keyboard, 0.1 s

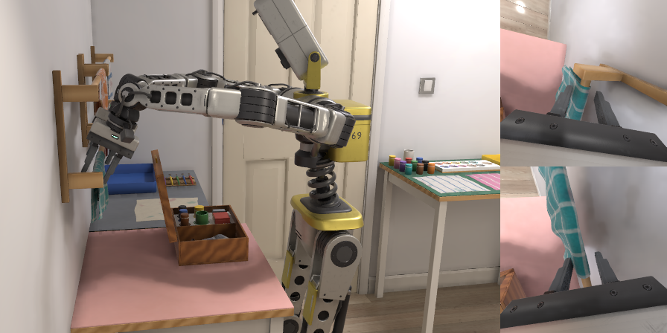R -402 355 1440, -42 87 -25, -86 -47 -19, 42. L -361 353 1254, -46 88 -8, -86 -47 -19, 42. Base. Camera 716, 0 25 97, 100 -2 0

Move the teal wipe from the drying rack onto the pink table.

-
